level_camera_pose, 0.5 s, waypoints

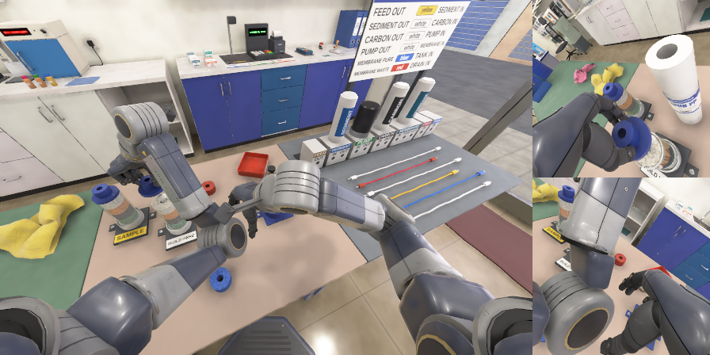R -60 401 243, -16 98 -9, -52 -1 85, 83, tips 15 -2 125, 23 96 125, 6 96 125, -10 40 66, -21 39 60. L -342 375 348, 0 100 1, 98 0 -21, 34, tips 15 -21 124, 24 -70 126, 7 -70 125, -10 -42 56, -22 -42 51. Base. Head 0 46. Camera 1492, 0 72 70, 100 0 0
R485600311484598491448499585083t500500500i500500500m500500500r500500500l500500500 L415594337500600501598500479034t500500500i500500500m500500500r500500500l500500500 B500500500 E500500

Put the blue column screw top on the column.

R485600311484598490447500585083l500500499 L418597336500600500598500480019t501483496i499510497m499508497r500499500l501500500
